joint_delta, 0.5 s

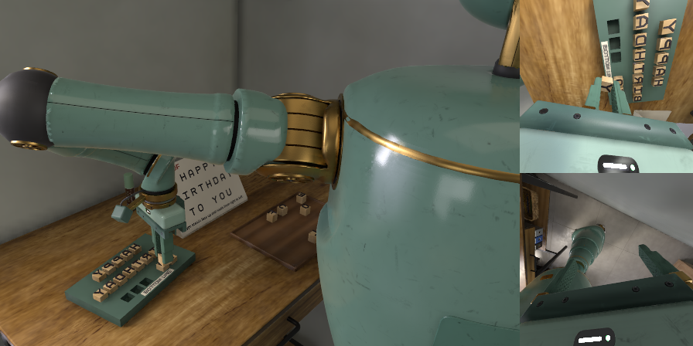R joints 4 140 3 137 152 -70 54, 272 -309 317, 0 0 -100, 0 -100 0, 110. L joints 55 109 -90 128 -121 66 139, 199 479 81, 0 0 -100, 72 70 0, 19. Torso joints 512. Base. Camera -517 249 643, 89 6 -46, 8 -100 3

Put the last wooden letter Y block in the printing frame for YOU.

R498500500501498502501500 L541522422447525453644481 T501 B500500500
